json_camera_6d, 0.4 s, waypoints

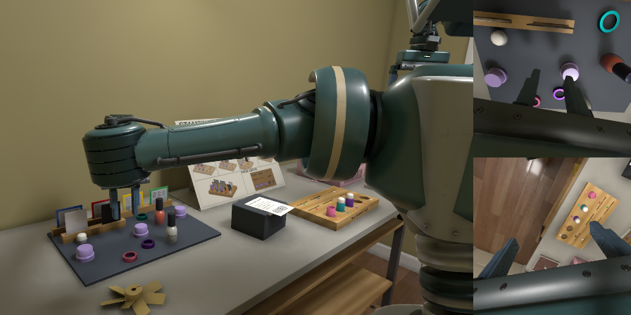R 462 -150 844, -5 97 24, -99 -7 8, 110. L -274 134 798, -5 97 25, 82 -10 56, 37. Base. Camera 414, 5 -97 -24
{"right": {"position": [0.462, -0.150, 0.844], "rotation": [-0.090, 0.236, -0.968, -0.995, -0.070, 0.075], "gripper": 0.110}, "left": {"position": [-0.274, 0.134, 0.798], "rotation": [-0.570, -0.227, 0.790, 0.820, -0.104, 0.562], "gripper": 0.037}, "base": [0.000, 0.000, 0.000]}

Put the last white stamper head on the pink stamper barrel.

{"right": {"position": [0.462, -0.150, 0.843], "rotation": [-0.090, 0.236, -0.968, -0.995, -0.069, 0.075], "gripper": 0.110}, "left": {"position": [-0.369, 0.156, 0.772], "rotation": [-0.646, -0.219, 0.731, 0.762, -0.120, 0.637], "gripper": 0.037}, "base": [0.000, 0.000, 0.000]}
